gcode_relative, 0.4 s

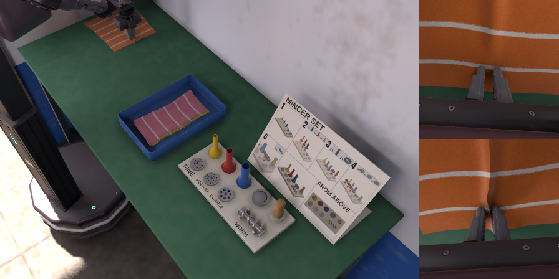R 531 0 14, 0 0 -100, 96 -28 0, 10. L 596 204 13, 0 1 -100, -96 29 0, 11. Base. Camera -482 -1227 1267, 48 36 -80, 60 -80 -1

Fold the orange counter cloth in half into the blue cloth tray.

T1 G91 G1 X0.3 Y0.0 Z0.5 A0.0 B0.0 C0.0 S5.2
T2 G91 G1 X0.2 Y0.1 Z-0.9 A0.0 B0.0 C0.0 S4.7
